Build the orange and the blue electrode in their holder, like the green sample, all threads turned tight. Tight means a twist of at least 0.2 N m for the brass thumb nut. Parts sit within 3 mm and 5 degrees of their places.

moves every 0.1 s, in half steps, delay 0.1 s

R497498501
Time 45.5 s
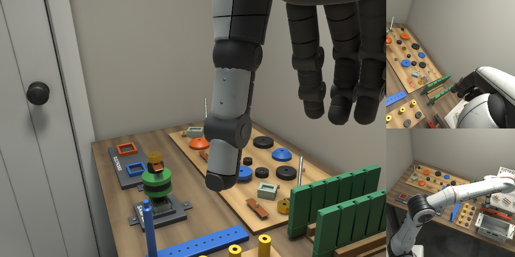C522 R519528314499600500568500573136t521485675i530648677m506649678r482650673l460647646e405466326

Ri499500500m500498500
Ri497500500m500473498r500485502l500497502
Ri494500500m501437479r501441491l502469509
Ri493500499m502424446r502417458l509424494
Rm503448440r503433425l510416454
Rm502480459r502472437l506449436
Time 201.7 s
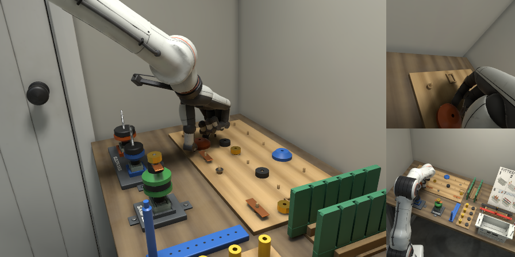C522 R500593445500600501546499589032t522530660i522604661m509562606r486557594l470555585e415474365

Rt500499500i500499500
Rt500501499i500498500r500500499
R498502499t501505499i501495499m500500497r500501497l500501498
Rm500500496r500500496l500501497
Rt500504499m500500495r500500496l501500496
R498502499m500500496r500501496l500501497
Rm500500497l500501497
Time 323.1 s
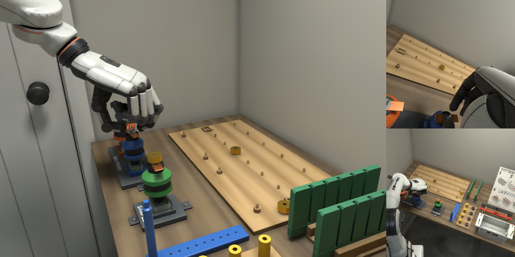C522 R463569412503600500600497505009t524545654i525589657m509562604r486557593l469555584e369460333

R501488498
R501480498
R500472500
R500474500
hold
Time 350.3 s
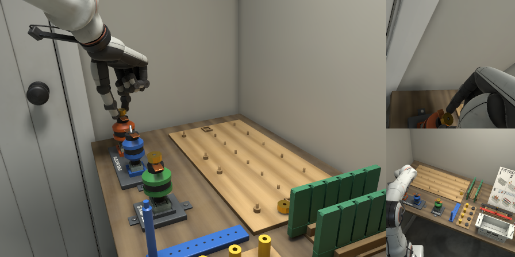C522 R450563441500600504530496595014t522542676i522591678m509563603r486559592l470557583e375460340

Rt482506500i515495500
Rt483510500i515491500
Rt492510500i508491500
Rt502510499i500491498
Rt508511499i494489497
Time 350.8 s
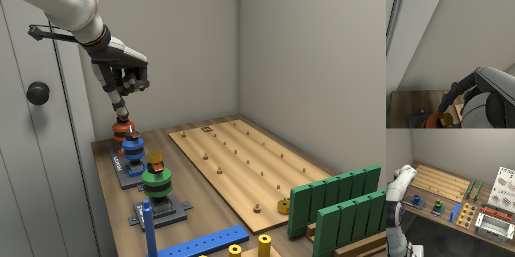C522 R450563441500600504530496595000t501552677i541582678m509563603r486559592l470557583e375460340

Rt509510499i494490497
Rt509505500i495494498
Rt511505499
Rt512504499i495495498
Rt512505498i493495497
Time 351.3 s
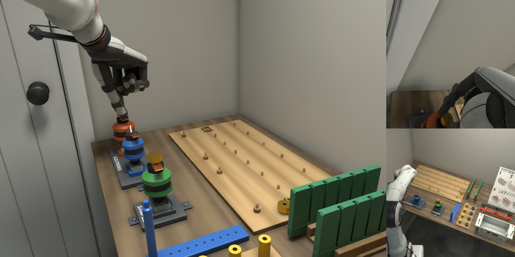C522 R450563441500600504530496595000t506552677i536581678m509563603r486559592l470557583e375460340

Rt512506498i492495497
Rt513508497i493493496
Rt512509497i494492497
Rt511511496i496491497
hold
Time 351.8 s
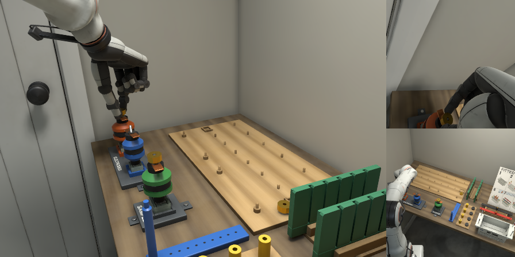C522 R450563441500600504530496595007t517546677i525587678m509563603r486559592l470557583e375460340

Rt502498500i498503500
Rt501495500i499506500
Rt498496500i500505500
Rt491498500i507502500
Rt484504500i514497500
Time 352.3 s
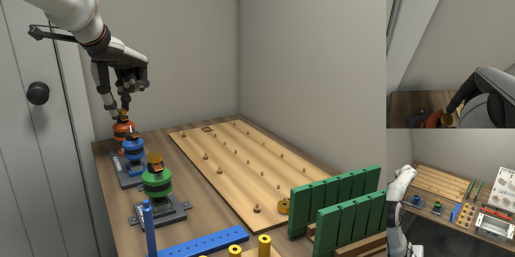C522 R450563441500600504530496595015t521542677i523592678m509563603r486559592l470557583e375460340

Rt482509500i516492500
Rt488510500i511491500
Rt498510499i503491499
Rt506511499i496490498
Rt510511499i494489497
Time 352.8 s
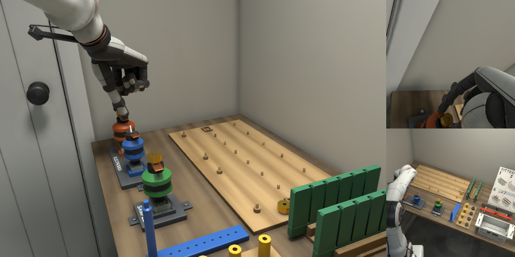C522 R450563441500600504530496595000t503554677i540581677m509563603r486559592l470557583e375460340

Rt509505500i495494498
Rt510504499
Rt511504499i495495498
Rt511505498i494495497
Rt512506498i493495497
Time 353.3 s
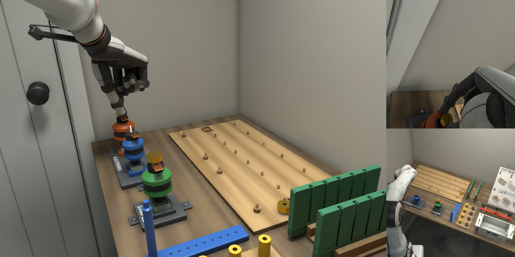C522 R450563441500600504530496595000t507551677i535582678m509563603r486559592l470557583e375460340

Rt513507498i493494497
Rt513508497i493493497
Rt512510497i494491497
Rt510511496
Rt504499499i498502500
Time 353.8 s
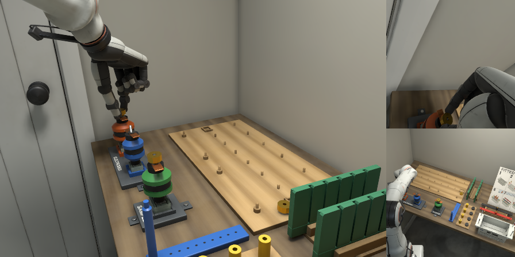C522 R450563441500600504530496595008t520546677i522587678m509563603r486559592l470557583e375460340

Rt500496500i499505500
Rt499496500i499505500
Rt494498500i504503500
Rt487502500i512499500
R501500498t482507500i517494500
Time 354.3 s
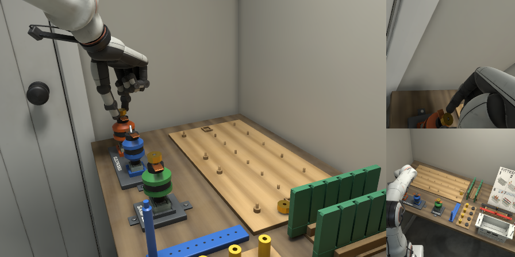C522 R450563441500600504530496595014t518542677i524592678m509563603r486559592l470557583e375460340

Rt484509500i514491500
Rt494509499i506491499
Rt504510499i498490498
Rt509511499i494489497
Rt510506500i495493498
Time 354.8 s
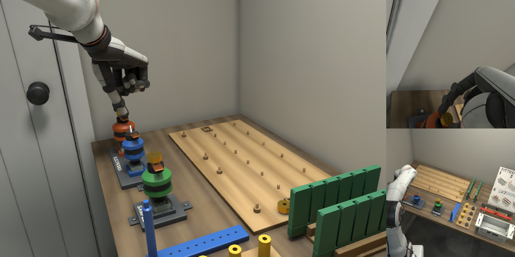C522 R450563440500600504530496595000t504554676i539579677m509563603r486559592l470557583e375460340

Ri495494498
Rt510505499i495495498
Rt511505499i494495498
Rt512506498i494495497
Rt512507498i493494497
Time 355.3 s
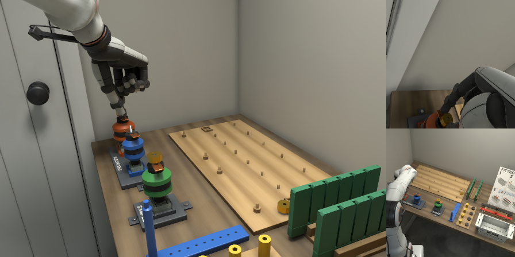C522 R450563441500600504530496595002t509550677i533583678m509563603r486559592l470557583e375460340

Rt512508497i493493497
Rt512509497i494491497
Rt510510497i496491497
Rt505499500i497501500
Rt502497499i498504500
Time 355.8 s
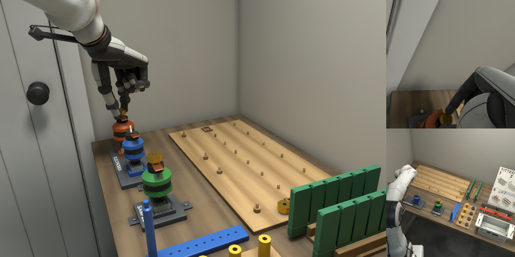C522 R450563441500600504530496595008t521545677i523587678m509563603r486559592l470557583e375460340

Rt501496499i499506500
Rt497497500i501504500
Rt490500500i509501500
Rt483505500i515495500
Rt483509500i516491500
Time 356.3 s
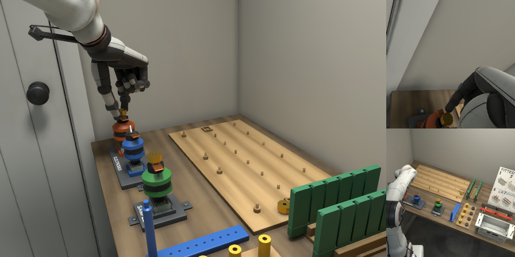C522 R450563440500600504530496595014t514542677i528592678m509563603r486559592l470557583e375460340

Rt490510500i509491500
Rt500510500i501491499
Rt508511499i495490497
Rt510510499i494490497
Rt509505500i495494498
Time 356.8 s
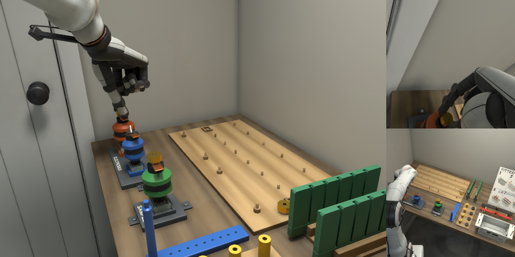C522 R450563440500600504530496595000t504555677i538580677m509563603r486559592l470557583e375460340

Rt510504500
Rt511504499i495495498
Rt512505498i494495497
R498500499t513506497i493494496
Rt513507497i493493496
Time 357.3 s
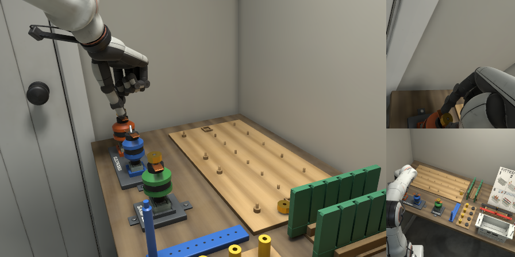C522 R450563441500600504530496595003t510550677i532584678m509563603r486559592l470557583e375460340

Rt512509497i493492497
Rt512510497i495491497
hold
Rt503499499i498503500
Rt501496499i499506500
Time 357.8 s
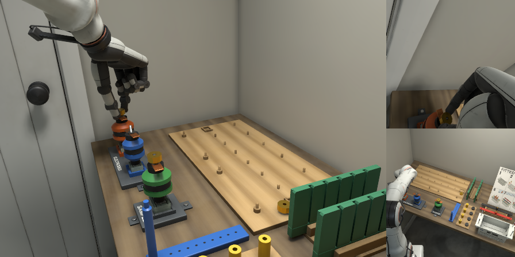C522 R450563441500600504530496595009t522545677i522587678m509563603r486559592l470557583e375460340

Rt499496500
Rt493498500i506503500
Rt485503500i513498500
Rt481508500i516493500
Rt486510500i512490500
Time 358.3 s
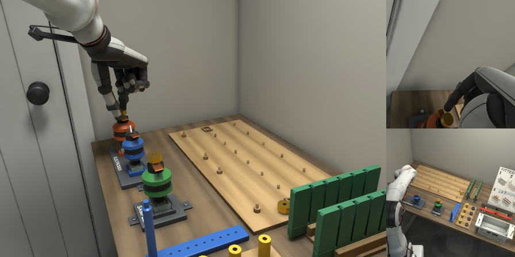C522 R450563441500600504530496595012t511543677i532591678m509563603r486559592l470557583e375460340

Rt496510500i504491500
Rt505511499i497490498
Rt510511499i494489497
Rt510506500i495493498
hold
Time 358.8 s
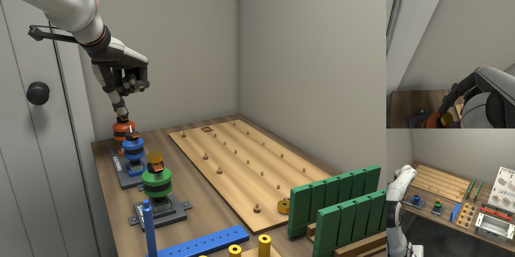C522 R450563441500600504530496595000t504555677i538580678m509563603r486559592l470557583e375460340

Rt510505499i495494497
Rt511505498i494495497
Rt513505498i493495497
Rt513506497i492494497
Rt513508497i493493497
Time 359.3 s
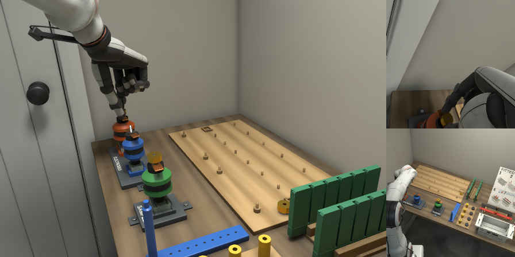C522 R450563441500600504530496595004t511548677i531585678m509563603r486559592l470557583e375460340

Rt511510497i494491497
Rt509511497i497491497
Rt504500499i498502500
Rt502497499i499505500
Rt501496500i499505500
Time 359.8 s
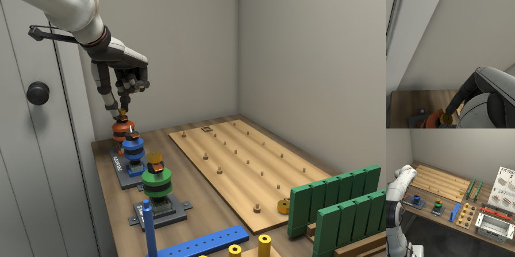C522 R450563441500600504530496595009t521545677i522588678m509563603r486559592l470557583e375460340

Rt496497500i503504500
Rt488500500i510500500
Rt482506500i516495500
Rt483509500i515491500
Rt492510500i508491500
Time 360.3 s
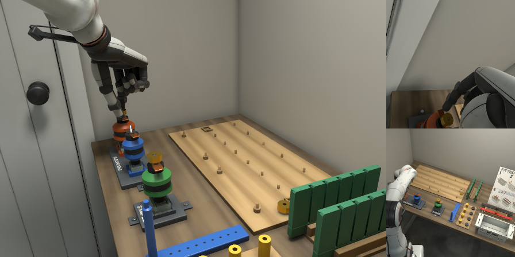C522 R450563441500600504530496595010t506545677i536589678m509563603r486559592l470557583e375460340

Rt502510499i499490498
Rt508511499i494489497
Rt509510499i494490497
Rt510505500i496494498
Ri496495498
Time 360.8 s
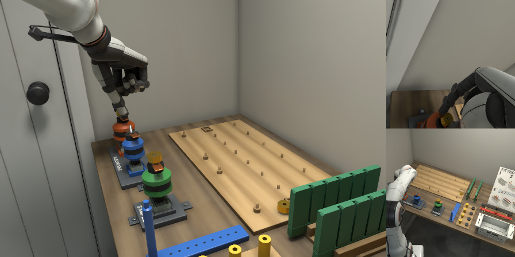C522 R450563441500600504530496595000t504554677i537579677m509563603r486559592l470557583e375460340

Rt512504499i495496498
Rt512505498i493495497
Rt513506497i493494497
Rt513507497i493493497
Rt512509497i493492497
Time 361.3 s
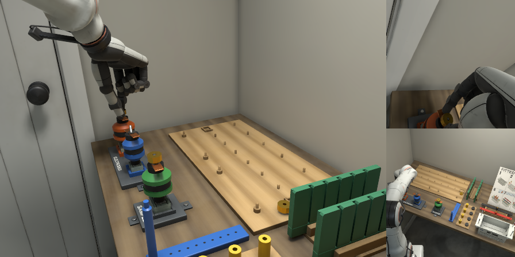C522 R450563441500600504530496595004t511548677i531585678m509563603r486559592l470557583e375460340

Rt511511497
Rt509512497
Rt503498499i499503500
Rt500496499i499506500
Rt497496500i500505500
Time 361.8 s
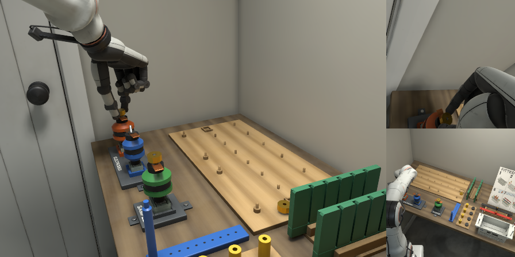C522 R450563441500600504530496595011t522544677i522589678m509563603r486559592l470557583e375460340

Rt491499500i507502500
Rt484504500i514497500
Rt482509500i516492500
R501500498t489510500i511491500
Rt498510500i502491499
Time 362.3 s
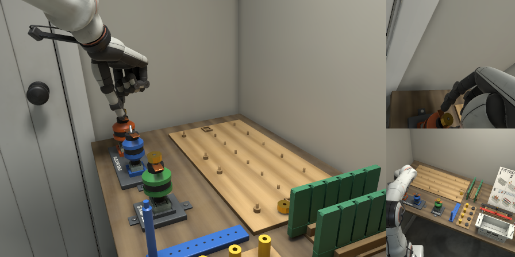C522 R450563441500600504530496595006t503547677i539586678m509563603r486559592l470557583e375460340

Rt506511499i496490498
Rt509511499i494489497
Rt510506500i496493498
Rt510505500i496494498
Rt511505499i495495498
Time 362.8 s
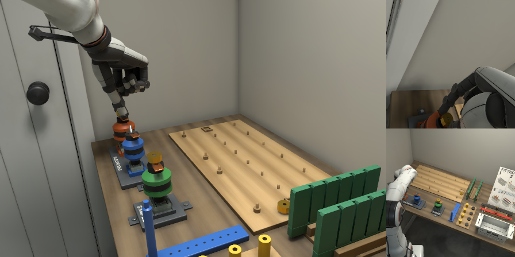C522 R450563441500600504530496595000t505554677i537580678m509563603r486559592l470557583e376460340

Rt512505498i494495497
Rt513506497i493495496
Rt513507497i492494496
Rt512509497i492492497
Rt511510497
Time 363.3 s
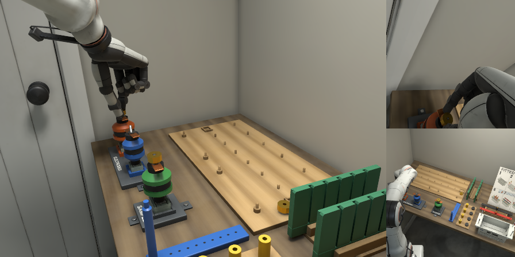C522 R450564441500600504530496595006t515547677i527586677m509563603r486559592l470557583e376460340

Ri498490498
Rt503499499i498502500
Rt501496500i498505500
Rt500495500
Rt495497500i504503500
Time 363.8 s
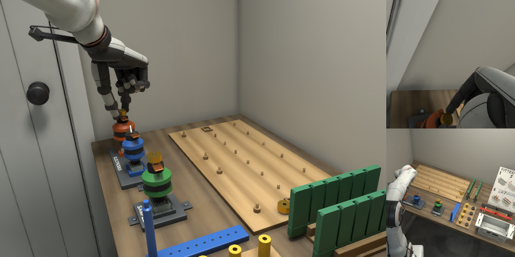C522 R450563441500600504530496595012t522543677i522590678m509563603r486559592l470557583e376460340

Rt487501500i512499500
Rt482507500i516494500
Rt484510500i514491500
Rt494510499i506491499
Rt504511499i498490498
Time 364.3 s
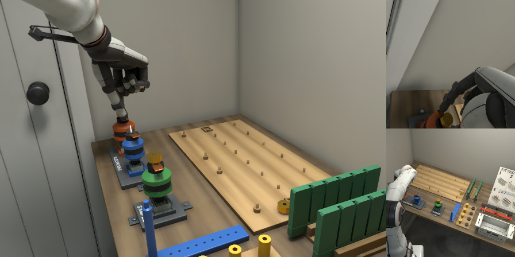C522 R450563441500600504530496595004t501549677i540584678m509563603r486559592l470557583e376460340

Rt509511499i494489497
Rt510506500i495493498
hold
Rt510504499i495495498
Rt511505498i494495497
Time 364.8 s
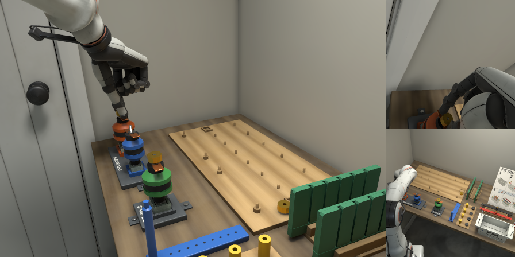C522 R450563441500600504530496595000t505553677i537580678m509563603r486559592l470557583e376460340

Rt512505498i493495497
Rt513506498i493494497
Rt513508497i493493497
Rt512509497i494492497
Rt510511497
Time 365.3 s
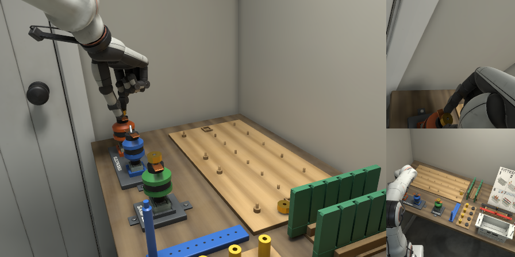C522 R450563441500600504530496595007t516546677i526587678m509563603r486559592l470557583e376460340

Rt505500500i497501500
Rt502498499i498504500
Rt501496499i499505500
Rt498497500i502504500
Rt490499500i509501500
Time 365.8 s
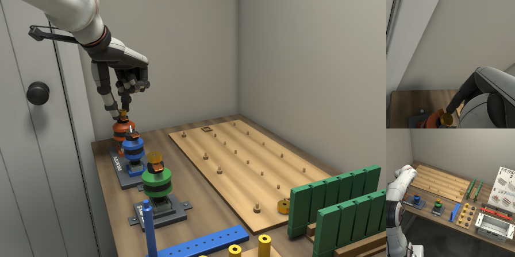C522 R450563441500600504530496595013t522542676i522591678m509563603r486559592l470557583e376460340

Rt483505500i515496500
Rt483509500i516491500
Rt490510500i509491500
Rt500510500i501491499
Rt508511499i495490497
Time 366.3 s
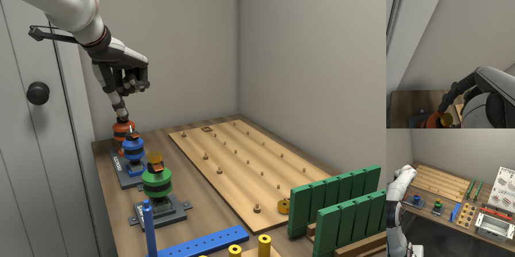C522 R450563441500600504530496595001t501551677i541583678m509563603r486559592l470557583e376460340

Rt510510499i494489497
Rt509505500i495494498
Rt509504500i495494498
Rt511504499i495495497
Rt512505498i494495497
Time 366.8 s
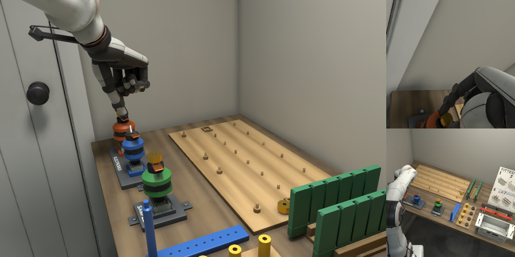C522 R450563441500600504530496595000t505553677i536581678m509563603r486559592l470557583e376460340

Rt513505498i493494497
Rt513507497i492493497
Rt513509497i493492497
Rt511510497i495491497
hold
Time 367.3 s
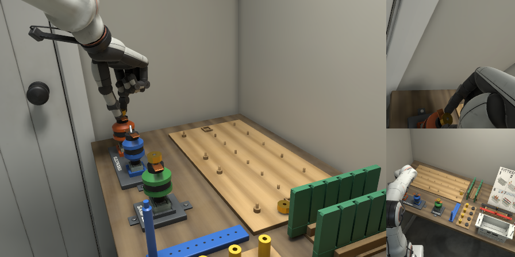C522 R450563441500600504530496595008t518546677i524587678m509563603r486559592l470557583e376460340

Rt502499499i498503500
Rt501496499i499506500
Rt499496500
R498500499t493498500i506503500
Rt485502500i513498500
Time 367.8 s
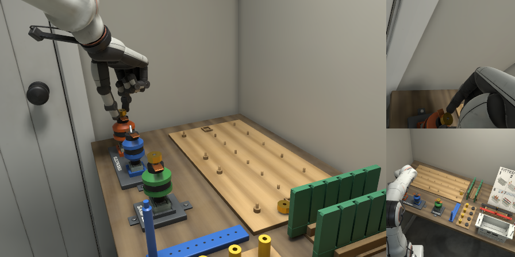C522 R450563441500600504530496595014t521542677i522592678m509563603r486559592l470557583e376460340

Rt482508500i517493500
Rt487510500i512491500
Rt496510499i504491499
Rt505510499i497490498
Rt509511499i494489497
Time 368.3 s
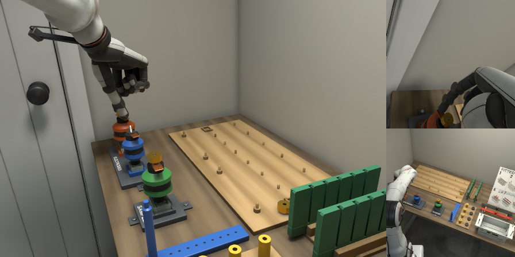C522 R450564441500600504530496595000t502553676i540581677m509563603r486559592l470557583e376460340

Rt509506500i495493498
Rt510505500i496495498
Ri495495498
Rt511505498i494495497
Rt512505498i493495497
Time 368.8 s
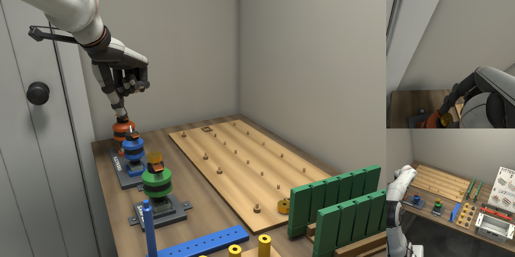C522 R450564441500600504530496595000t507552677i535582678m509563603r486559592l470557583e375460340

Rt513506497i493494497
Rt513508497i493493497
Rt512510497i494492497
Rt510511497
Rt504500499i498502500
